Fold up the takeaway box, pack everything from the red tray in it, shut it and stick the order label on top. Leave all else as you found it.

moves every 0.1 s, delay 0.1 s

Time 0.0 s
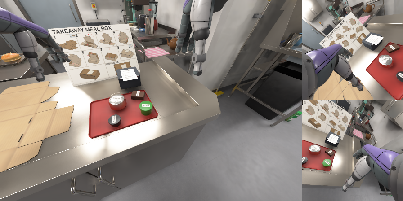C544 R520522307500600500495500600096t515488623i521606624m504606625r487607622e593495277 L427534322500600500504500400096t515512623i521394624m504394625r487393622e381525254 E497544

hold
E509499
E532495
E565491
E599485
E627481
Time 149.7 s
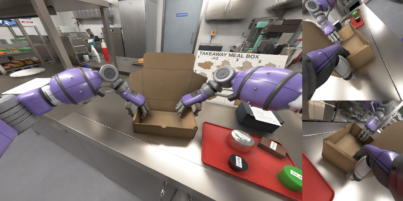C535 R543586338500600501400500509040t515520624i521575625m505575625r488573622e594532271 L483586339500600499401500512035t514478624i521428625m504428625r488428622e406546296 E513536

Rt500501500
Ri499498500
hold
Rm499499500r500498500 L500499500
R501500499t500501500i500499500r500495500 L502487500500499500500
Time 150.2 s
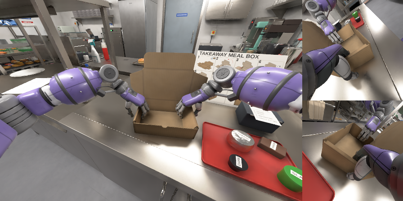C535 R543586338500600500400500509037t515521624i521573625m505573625r488573622e594533271 L483586339500600500401500512036t515479624i521428625m504428625r488428622e406546296 E513536

Rt500507499i500496499m500498499 L504472499e501486503
R502500499t501514497i500492498m500496499e501496499 L505462499500499500500
R502500499500501500500t501520495i500489498m500495499 L504460498500499501500
R502499499t501518495i500490498m500496499 L495472494501500505500
R502500498499501500500t501513497i500489498m500495499r500498500 L483487489501503510500
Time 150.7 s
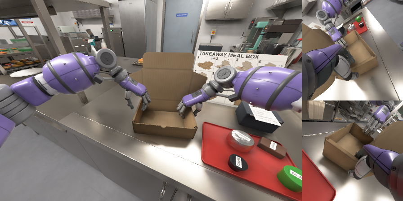C535 R544586337500600501400500509017t516535621i521566624m504568624r488568622e595532271 L484571338499600500401499510036t515479624i521428625m504428625r488428622e407539297 E513536

R503499498i500489497m500495499r500496500 L484504490501503509500
R502499498500501500500i500490497m500495499r500495500 L493516495
R502499499t501506499i500490498m500495500r500495500 L500517499
R503499499t501507498r500496500 L501508500
Rt501508498i499489497m500496500r500497500 L500491500
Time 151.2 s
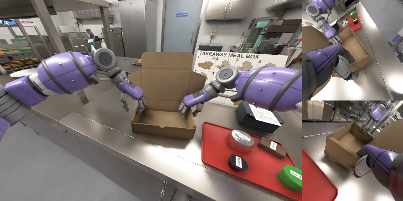C535 R545586336500600500401500511005t516541621i521561624m504561623r488562622e596531269 L479574335490599501401489513037t515479624i521427625m504427625r488427622e405538296 E513536

Rt501509497i499487496m500495499r500497500 L501477500t500499500i499500500m500499500
Rt501510496i499487495m501494498r500496500 L517478495501497498500t500498500i500502500
Rt501511496i499486495r500496498 L537488487503494495500t500492499i500506499m500503499e507495505
Rt501513495r500496499 L550496482504492493500t501484497i500510498m501505499r500503499
Ri499488496 L553498480504492493500t502479494i499512497m501507499r500503499
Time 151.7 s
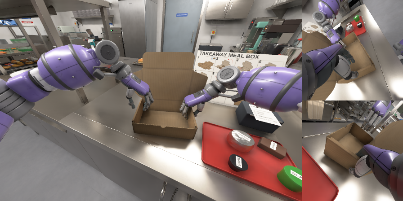C535 R546586336500600500401500511004t516540622i521559624m504559624r488558622e596531269 L487567333492600503401492509034t515476624i521429625m504426625r488427622e408536298 E513536

Rm500495498r500498499 L555499480504492492500t499505501i500499501m500501501r500502500
Rt501514495r500497499 L555499480504492492500m500500501
L555498480504491492500e526498513
L554498481504491493500t500505501e528496513
R500500500 L553498481504492492500
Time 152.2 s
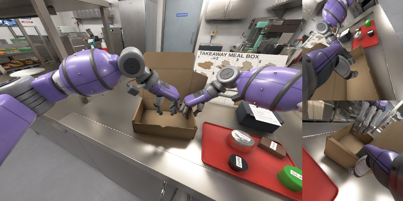C535 R546585336500600500401500510004t516539622i520558625m504558624r487558622e596531269 L517566322505599510400505492029t515475624i521431625m504430625r488430621e418536303 E513536

L552499481504492492500
R500500500500501500500 L536500486503495494500
R500500500 L517500494
hold
L499500501
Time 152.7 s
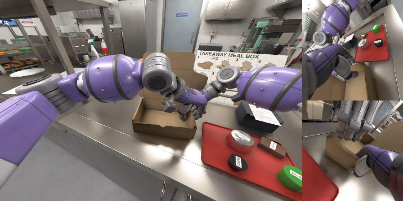C535 R545586336500600500401500511004t516539622i520559625m504558624r487557622e596531269 L535566316512598515402515484030t515476624i521431625m504430625r488430621e432537308 E513536

Ri500487495m500494498r501497499
hold
L500504502
L501513506
L502520509
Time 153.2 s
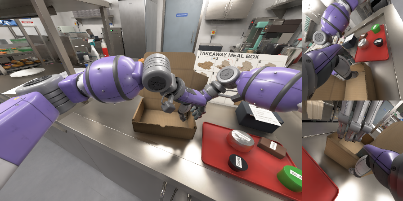C535 R546586336500600500401500511004t516539622i520558625m504558624r488557622e596531269 L535567316512598515402515484030t515476624i521431625m504430625r488430621e432537308 E513536

L502521506500499500500
L500516502
R500500500 L499512500
R500500500m500494497
R500500500
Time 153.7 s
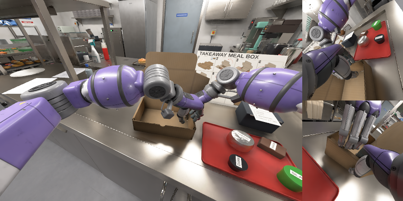C535 R546587336500600500401500511004t516538623i520558625m504557624r488556621e596532269 L536572319514598516403517484031t515476624i521428626m504431624r488430621e432541308 E513536

L499504499
L498495499i500504500m500498502
L499488499e503487502
L500489500i500505499
L500495500i500501499
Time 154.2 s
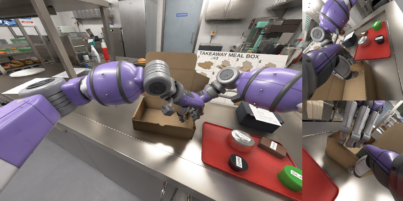C535 R546586336500600500401500511004t516538623i520558625m504557624r488556621e596532269 L536570318513598516403515483030t515476624i521431626m504430626r488430621e432539308 E513536

L500499500i500499500m500501499
hold
Rt500515495m501493497r500499500 L499501499500502500500
L497504498500506500500i500499500
L496509498500508500500
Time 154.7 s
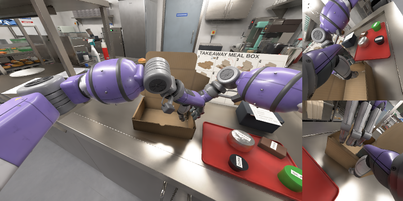C535 R546586336500600500401500511004t516538623i520558625m504557624r488556621e596532269 L535569318513598515402515485030t515476624i521431625m504431625r488430621e432538308 E513536

L497514499500506500500
L499515500
L499513500
hold
Rt501516494m500492495r500498499 Li500505500
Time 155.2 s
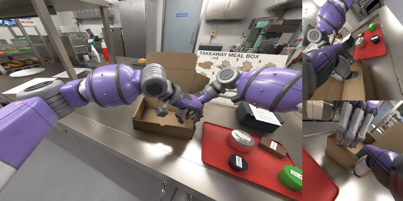C535 R546586336500600500401500511004t515538623i520558625m505557624r488556622e596532269 L535572318516598515402517492032t515476624i521426625m504432625r488430621e430541308 E513536

Li500506500
Rt500510497i500492498m500495498r500499500 Li500507500m500498501
Rt500502500i500499500m500499500r501500500 Li500508499
R500499500t500499500i500501500m500501500r500501500
R500499500500501500500t500499500i500501500m501502500r500502500 Li500509499
R500500500t500498500i500502500m501502500r500503500 Li500510499m500497501
R500500500500501500500t500498500i500502500m500502500r500503500
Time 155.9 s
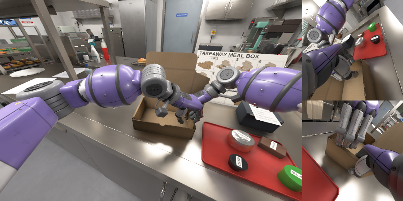C535 R545586336500600500401500512008t515536624i520560625m504559624r488557622e597532269 L535572318516598515402517492031t515476624i521427626m504432625r488430621e430541307 E513536

Rt500491500i500508499m500508500r500510500 Li500511498
R501500500500501500500t500487500i500514499m499514500r500510500 Li500512498m499497501
Ri501514499m499514500r500511500 Lm499496502
R500501500500501500500i501510499m499511500 Li500513498
Ri501501501m500501501r500504500 L494504501m500496502
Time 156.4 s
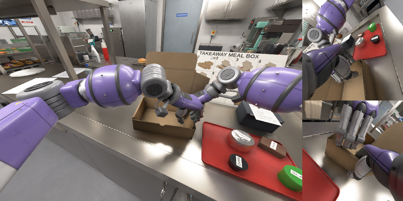C535 R546586336500600500401500513035t515524624i520574624m504573625r488570622e597531269 L535572318516598515402517492031t515476624i521427626m504432625r488430621e430541308 E513536

Ri500496501m500497500 L484490502i500514498
Ri500495501m500496500 L471480505i500514497
Ri500495500 L458480509m500498500
Rt500499500i500496500r500499500 L449487512i500494501m500502499e458492482
R500500500 L446492514i500490502e457495478
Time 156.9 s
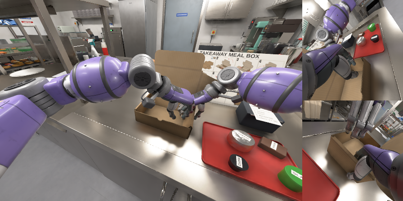C535 R545586336500600500401500514037t515522624i521574625m504573625r488574622e597531268 L524566320514598515401515492026t515476624i521442623m504428627r488430621e421538305 E513536

L453493513i500491502e464496479
L473497507
Rt500499500i500498500m500501500 L492499502i500498500
Rt500504500i500497500m500499500r500495500
Rt501507499i500496499
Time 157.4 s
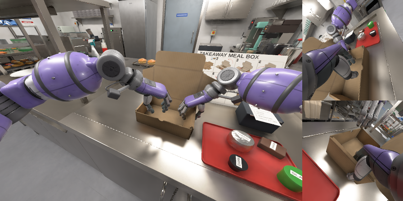C535 R546586336500600500401500514037t515521624i521571625m504573625r488573622e597532268 L506564324514598515401515492030t515476624i521431626m504430626r488430621e407537297 E513536

R500500500t500503500i500498499r500496500
Rt500503500i500498500m500499500r500497500
Rt500503500i500497500
R501500500500501500500t501508499i500495499m500498500
R502499500t501510498i500494499m500497500
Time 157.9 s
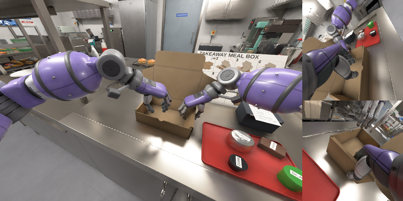C535 R546586336500600500401500514032t515523624i521569625m504572625r488566622e597532268 L506564324514598514401515492030t515476624i521431625m504430626r488430621e407537297 E513536

R503499499500502500500t501515496i499491498m500496499
R504499499t501513496i499491498
R504499499500502500500i500492497m500498499
R503499500t500510497i500490497m501495499r500497500
R503499500500501500500t500508498r500496500
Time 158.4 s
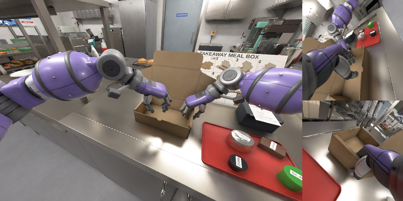C535 R547586336500600500401500516015t516535621i520562624m504567624r488566622e598531267 L506564324514598514401515492030t515476624i521431625m504430626r488430621e407537297 E513536

R503499500500501500500t500508498i500492498m500496499
R503499499500502500500t501509498i500491498m500497500r500497500
R503499499t501512497i499489497m500496500
R503499499500501500500t501515494i499487495r500498500
Rt502517492i499485494m500496499
